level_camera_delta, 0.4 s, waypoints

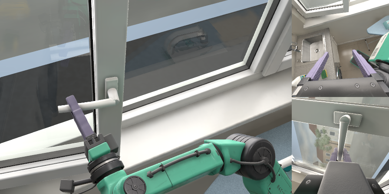R -103 635 467, -51 -20 84, -4 98 20, 17. L 105 727 -26, -28 80 53, 93 10 34, 80. Camera 2154, 7 79 62, 100 -8 0

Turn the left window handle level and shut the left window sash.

R483502571501485497484 L499500504500500500500
